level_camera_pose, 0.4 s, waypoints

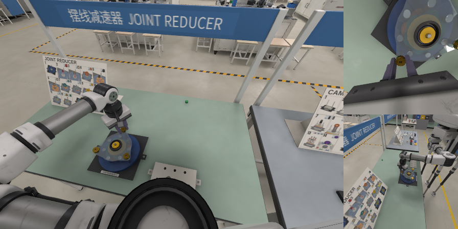R -238 530 370, 0 100 0, -71 0 -71, 25. Base. Head -9 49. Camera 1415, 0 75 66, 100 0 0
R441632342500600500429500429025 B500500500 E500500

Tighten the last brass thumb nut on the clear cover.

R441632342500600500401500514000
